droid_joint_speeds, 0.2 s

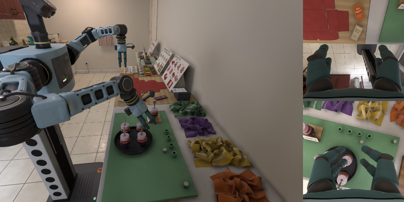R joints 89 71 -91 117 -108 64 -53, 525 -260 1048, 49 12 -87, 24 -97 0, 35, tips 19 -26 131, 19 26 131, -19 25 131, -19 -26 131. L joints 143 68 -124 114 113 -98 131, 401 305 1170, 0 0 -100, 0 -100 0, 112, tips 19 66 131, 19 -66 131, -19 -66 131, -19 66 131. Torso joints 762. Base. Camera 455 -787 1444, 13 87 -48, 99 -14 2

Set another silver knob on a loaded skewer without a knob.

[-0.17, -0.03, 0.01, -0.74, 0.23, -0.28, -0.64, 0.69, 0.000, 0.000, 0.000, 0.000, 0.000, 0.000, 0.000, 0.000, 0.000, 0.000, 0.000, 0.000, 0.00, 0.01, 0.00, 0.00, 0.00, 0.00, 0.00, 0.00, 0.000, 0.000, 0.000, 0.000, 0.000, 0.000, 0.000, 0.000, 0.000, 0.000, 0.000, 0.000, 0.000, 0.000, 0.000, 0.00]
